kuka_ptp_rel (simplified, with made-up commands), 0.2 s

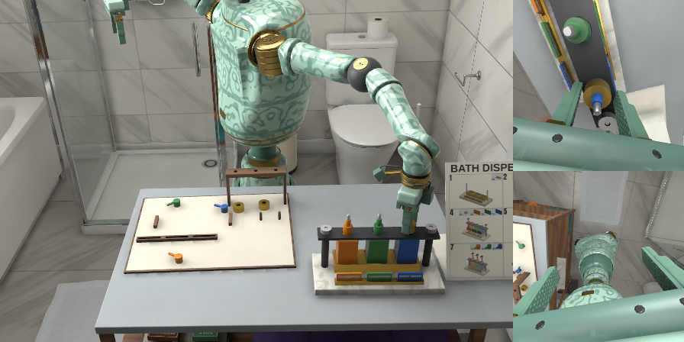R joints 133 27 -103 90 -96 119 -159, 442 -119 439, 0 0 -100, 0 -100 0, 110. L joints 83 122 -113 47 -87 85 -157, -73 800 155, 0 0 -100, -78 -62 0, 43. Torso joints 384. Base. Camera 669 1741 1032, -29 -80 -53, -93 36 -3

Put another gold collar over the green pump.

R: PTP_REL {A1 0.02, A2 0.14, A3 0.01, A4 0.12, A5 0.00, A6 -0.01, A7 0.00}
L: PTP_REL {A1 -1.60, A2 0.52, A3 1.53, A4 0.76, A5 0.05, A6 0.56, A7 0.23}
